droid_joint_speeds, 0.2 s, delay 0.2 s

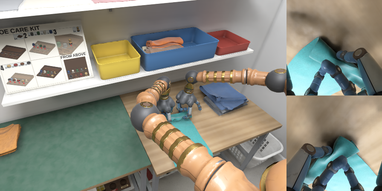R joints 16 81 -104 58 95 -70 -137, 826 -48 35, -4 11 -99, -100 3 4, 39, tips 0 -22 179, 139 0 161, 0 37 179, 22 0 137. L joints 18 81 -104 59 95 -71 -141, 828 81 35, -4 -10 -99, 100 -3 -4, 39, tips 0 22 179, 140 0 161, 0 -37 179, 23 0 138. Torso joints 347. Base. Camera 85 512 920, 72 -27 -64, -35 -94 1

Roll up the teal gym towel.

[0.09, 0.08, 0.03, 0.24, -0.08, 0.01, 0.16, 0.80, 0.000, 0.000, 0.000, 0.000, 0.000, 0.000, 0.000, 0.000, 0.000, 0.000, 0.000, 0.000, 0.11, 0.09, 0.03, 0.25, -0.08, 0.01, 0.16, 0.80, 0.000, 0.000, 0.000, 0.000, 0.000, 0.000, 0.000, 0.000, 0.000, 0.000, 0.000, 0.000, 0.000, 0.000, 0.000, 0.00]
